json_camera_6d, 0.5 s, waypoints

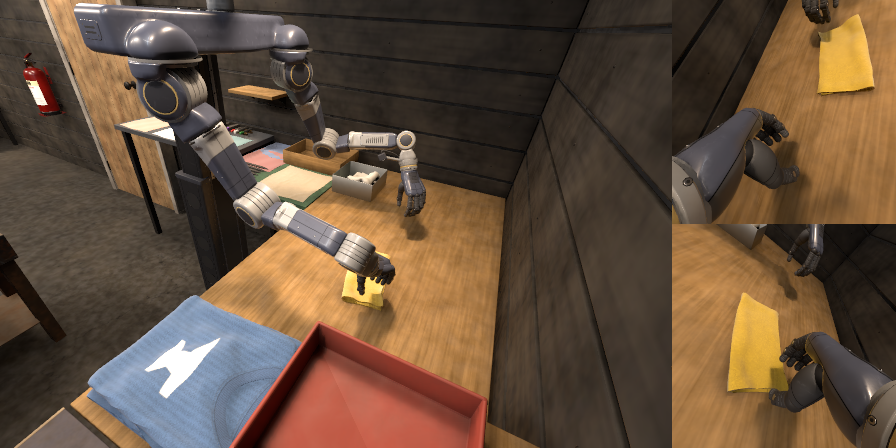R 89 164 834, -4 79 62, 62 -47 63, 46, tips 15 16 124, 21 77 125, 4 77 126, -13 78 122, -27 79 110. L 248 -58 1118, -11 77 63, -33 -62 71, 48, tips 15 -15 124, 21 -78 125, 4 -79 126, -13 -79 121, -28 -81 110. Base. Camera 1469, 5 -83 -55
{"right": {"position": [0.089, 0.164, 0.834], "rotation": [-0.787, -0.405, 0.465, 0.616, -0.467, 0.635], "gripper": 0.046, "thumb": [0.015, 0.016, 0.124], "index": [0.021, 0.077, 0.125], "middle": [0.004, 0.077, 0.126], "ring": [-0.013, 0.078, 0.122], "little": [-0.027, 0.079, 0.110]}, "left": {"position": [0.248, -0.058, 1.118], "rotation": [-0.939, 0.125, -0.321, -0.326, -0.625, 0.709], "gripper": 0.048, "thumb": [0.015, -0.015, 0.124], "index": [0.021, -0.078, 0.125], "middle": [0.004, -0.079, 0.126], "ring": [-0.013, -0.079, 0.121], "little": [-0.028, -0.081, 0.110]}, "base": [0.000, 0.000, 0.000]}

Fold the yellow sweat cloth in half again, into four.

{"right": {"position": [0.076, 0.172, 0.847], "rotation": [-0.971, -0.172, 0.164, 0.236, -0.629, 0.740], "gripper": 0.047, "thumb": [0.015, 0.015, 0.124], "index": [0.021, 0.077, 0.125], "middle": [0.004, 0.078, 0.126], "ring": [-0.013, 0.078, 0.122], "little": [-0.027, 0.080, 0.109]}, "left": {"position": [0.253, -0.101, 1.175], "rotation": [-0.989, 0.040, -0.145, -0.137, -0.630, 0.765], "gripper": 0.051, "thumb": [0.015, -0.014, 0.124], "index": [0.021, -0.079, 0.125], "middle": [0.004, -0.080, 0.126], "ring": [-0.013, -0.080, 0.121], "little": [-0.028, -0.082, 0.110]}, "base": [0.000, 0.000, 0.000]}
